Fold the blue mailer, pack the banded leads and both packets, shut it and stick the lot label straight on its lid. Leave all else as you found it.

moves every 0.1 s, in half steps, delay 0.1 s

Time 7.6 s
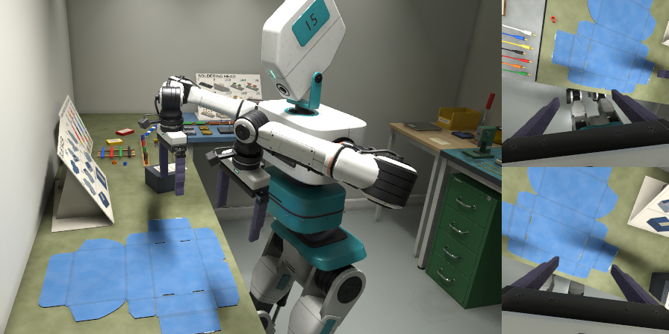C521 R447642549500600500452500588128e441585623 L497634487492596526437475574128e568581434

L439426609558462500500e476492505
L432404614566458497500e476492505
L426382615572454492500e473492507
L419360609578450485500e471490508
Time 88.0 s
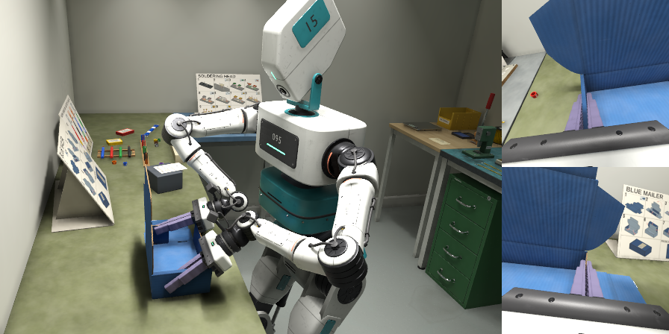C521 R436677542408533481479498598003e446608580 L457683480423559476471501596009e554629438

L503510507
hold
hold
L500506506498498496500
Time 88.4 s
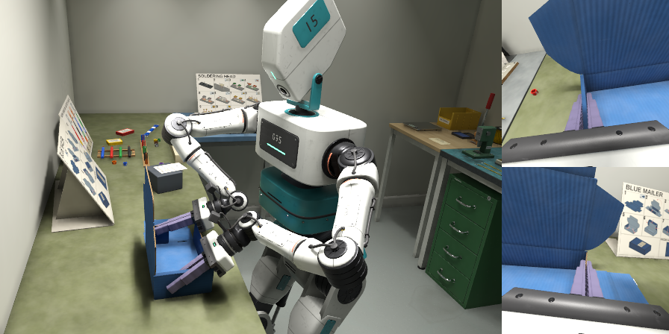C521 R436678542408535484482498598003e446608580 L458683480423559475470501595009e554630438

hold
hold
R497508503508504499540
R498498505508504499540e506490489
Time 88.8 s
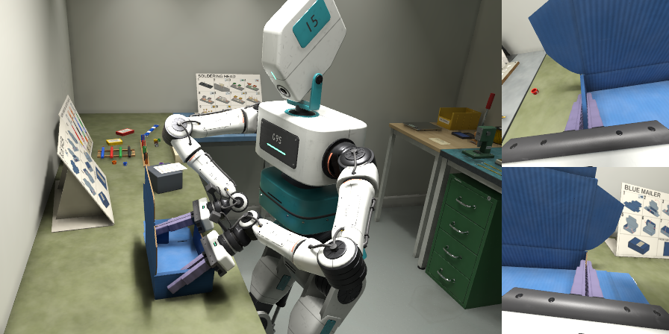C521 R436678542407534485483498598002e446608580 L458683480423559475469501595009e554630438

R497496503506502500540
R499496498504502500538
hold
R499502498502500499500
